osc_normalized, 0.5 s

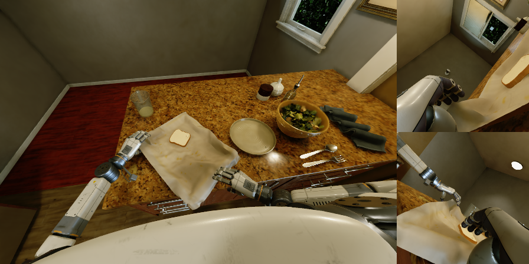R 272 -144 999, 40 50 -77, 48 60 64, 84, tips 15 -3 124, 21 96 126, 4 96 125, -12 97 122, -27 96 107. L 556 216 981, 68 -28 -68, -49 52 -71, 76, tips 15 -1 124, 21 -92 125, 4 -92 125, -12 -93 122, -28 -94 107. Base. Head -9 53. Camera 123 -12 1597, 59 -9 -80, -16 -99 0

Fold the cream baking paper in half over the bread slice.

[0.000, 0.000, 0.000, 0.000, 0.000, 0.000, -0.74, 0.000, 0.000, 0.000, 0.000, 0.000, 0.000, 0.000, 0.000, 0.000, 0.000, 0.000, 0.000, 0.000, 0.000, 0.000, 0.000, 0.000, 0.000, 0.000, 0.000, 0.000, -0.11, 0.001, -0.055, 0.000, 0.000, 0.054, 0.000, 0.000, 0.050, 0.000, 0.000, 0.050, 0.000, 0.006, 0.045, 0.007, 0.000, 0.000, 0.000, 0.000, 0.000]
